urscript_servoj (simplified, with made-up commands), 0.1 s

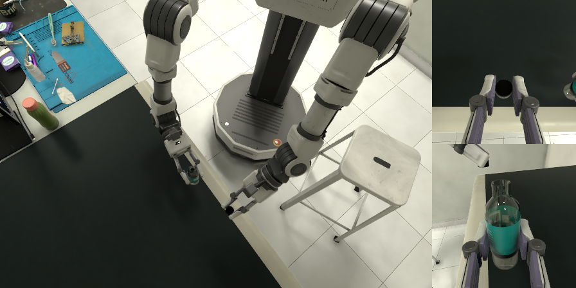R joints 90 3 77 124 -72 12, 693 -114 75, 64 75 -17, 76 -65 0, 33. L joints 109 -15 77 132 -25 36, 756 27 138, 63 -43 -64, -56 -83 1, 22. Torso joints 708. Camera 915 13 904, -38 -11 -92, -37 93 4
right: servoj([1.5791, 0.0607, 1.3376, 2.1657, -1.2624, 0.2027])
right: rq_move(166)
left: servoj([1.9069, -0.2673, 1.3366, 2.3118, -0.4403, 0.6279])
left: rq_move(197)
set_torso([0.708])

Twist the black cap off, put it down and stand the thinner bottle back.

right: servoj([1.5854, 0.1690, 1.3672, 2.0886, -1.2889, 0.1924])
right: rq_move(191)
left: servoj([1.8294, -0.2667, 1.2077, 2.2329, -0.3891, 0.6936])
left: rq_move(255)
